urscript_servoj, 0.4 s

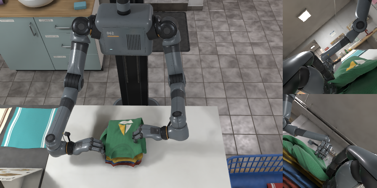R joints 42 13 11 49 95 -98 -89, 614 -83 77, -4 78 -62, -3 62 78, 0, tips 15 32 124, 24 45 115, 6 43 111, -13 56 121. L joints 24 14 4 90 90 -91 -67, 561 83 110, 3 -64 -77, -2 77 -64, 0, tips 16 -36 125, 24 -52 125, 6 -51 125, -13 -48 121. Torso joints 718. Base. Camera 1189 177 1284, -60 -6 -80, -6 100 -3
servoj([0.7412, 0.2237, 0.1937, 0.8479, 1.6628, -1.7116, -1.5482]) # right
rq_move(255) # right
set_thumb([0.015, 0.032, 0.124]) # right
set_index([0.024, 0.045, 0.115]) # right
set_middle([0.006, 0.043, 0.111]) # right
set_ring([-0.013, 0.056, 0.121]) # right
servoj([0.4167, 0.2428, 0.0732, 1.5656, 1.5668, -1.5864, -1.1628]) # left
rq_move(255) # left
set_thumb([0.016, -0.036, 0.125]) # left
set_index([0.024, -0.052, 0.125]) # left
set_middle([0.006, -0.051, 0.125]) # left
set_ring([-0.013, -0.048, 0.121]) # left
set_torso([0.718])
set_base([0.000, 0.000, 0.0000])

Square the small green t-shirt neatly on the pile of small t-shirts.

servoj([0.7471, 0.2325, 0.1979, 0.8325, 1.6650, -1.7201, -1.5553]) # right
set_thumb([0.017, 0.043, 0.122]) # right
set_index([0.024, 0.039, 0.112]) # right
set_middle([0.006, 0.041, 0.110]) # right
set_thumb([0.023, -0.078, 0.102]) # left
set_index([0.022, -0.026, 0.112]) # left
set_middle([0.006, -0.038, 0.118]) # left
set_ring([-0.013, -0.047, 0.121]) # left
set_base([0.000, 0.000, -0.0001])
